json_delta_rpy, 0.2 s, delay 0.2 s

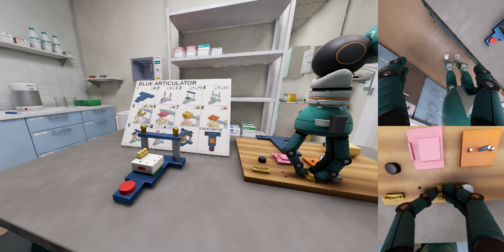R 315 -396 37, 0 0 -100, -64 -77 0, 13, tips 0 -16 145, 12 14 147, -12 15 147. L 398 227 232, 0 0 -100, 0 -100 0, 126, tips 0 75 145, 12 -74 147, -12 -74 147. Base. Head -24 14. Camera 193 -38 207, 88 -39 -25, -41 -91 0

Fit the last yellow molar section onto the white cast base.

{"right": {"grip": 0.00, "thumb": {"thumb_x": 0.0, "thumb_y": 1.1, "thumb_z": -0.5}, "index": {"index_x": 0.0, "index_y": -0.1, "index_z": 0.0}, "middle": {"middle_x": 0.0, "middle_y": -0.1, "middle_z": -0.6}}}
